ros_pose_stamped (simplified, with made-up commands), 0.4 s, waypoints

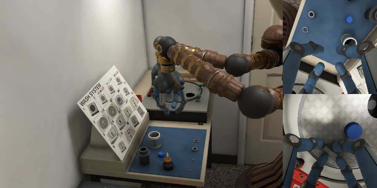R 708 -52 950, 0 0 -100, 9 100 0, 49, tips 0 -35 178, 22 0 178, 1 33 178, -19 0 178. L 636 335 1048, 0 0 -100, 35 94 0, 45, tips 0 32 178, 32 0 179, 0 -32 179, -32 0 179. Camera 507 1494 1679, 19 -88 -43, -98 -17 -10
right_pose: {position: {x: 0.7078, y: -0.0525, z: 0.9499}, orientation: {x: -0.046, y: -0.999, z: 0.002, w: 0.001}}
right_gripper: {position: 0.0487}
right_thumb: {thumb_x: 0.0000, thumb_y: -0.0349, thumb_z: 0.1779}
right_index: {index_x: 0.0220, index_y: 0.0002, index_z: 0.1776}
right_middle: {middle_x: 0.0008, middle_y: 0.0334, middle_z: 0.1777}
right_ring: {ring_x: -0.0194, ring_y: -0.0001, ring_z: 0.1781}
left_pose: {position: {x: 0.6365, y: 0.3355, z: 1.0483}, orientation: {x: 0.180, y: 0.984, z: 0.001, w: 0.002}}
left_gripper: {position: 0.0445}
left_thumb: {thumb_x: 0.0000, thumb_y: 0.0322, thumb_z: 0.1785}
left_index: {index_x: 0.0320, index_y: 0.0000, index_z: 0.1787}
left_middle: {middle_x: 0.0000, middle_y: -0.0320, middle_z: 0.1788}
left_ring: {ring_x: -0.0323, ring_y: 0.0001, ring_z: 0.1793}

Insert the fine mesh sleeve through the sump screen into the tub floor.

right_pose: {position: {x: 0.7075, y: -0.0525, z: 0.9527}, orientation: {x: -0.046, y: -0.999, z: 0.001, w: 0.001}}
right_gripper: {position: 0.0568}
right_thumb: {thumb_x: 0.0000, thumb_y: -0.0379, thumb_z: 0.1787}
right_index: {index_x: 0.0384, index_y: 0.0002, index_z: 0.1786}
right_middle: {middle_x: 0.0003, middle_y: 0.0376, middle_z: 0.1785}
right_ring: {ring_x: -0.0373, ring_y: -0.0001, ring_z: 0.1789}
left_pose: {position: {x: 0.6384, y: 0.3359, z: 1.0473}, orientation: {x: 0.165, y: 0.986, z: 0.001, w: 0.001}}
left_gripper: {position: 0.0468}
left_thumb: {thumb_x: 0.0000, thumb_y: 0.0352, thumb_z: 0.1785}
left_index: {index_x: 0.0349, index_y: 0.0000, index_z: 0.1787}
left_middle: {middle_x: 0.0000, middle_y: -0.0349, middle_z: 0.1788}
left_ring: {ring_x: -0.0353, ring_y: 0.0001, ring_z: 0.1788}
